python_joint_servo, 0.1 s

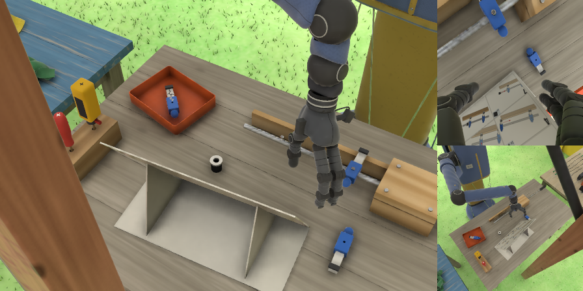R joints 101 12 -100 94 -71 -5 112, 816 148 136, 27 14 -95, 45 86 25, 124, tips 0 -74 176, 15 73 178, -15 72 178. Torso joints 680. Camera 1431 461 1043, -47 -44 -76, -65 76 -4
arm.servo_j([1.755, 0.201, -1.750, 1.647, -1.245, -0.094, 1.950])
arm.gripper.move(0.124)
arm.move_thumb(0.000, -0.074, 0.176)
arm.move_index(0.015, 0.073, 0.178)
arm.move_middle(-0.015, 0.072, 0.178)
torso.move(0.680)

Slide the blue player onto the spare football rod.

arm.servo_j([1.728, 0.140, -1.715, 1.578, -1.263, -0.107, 2.182])
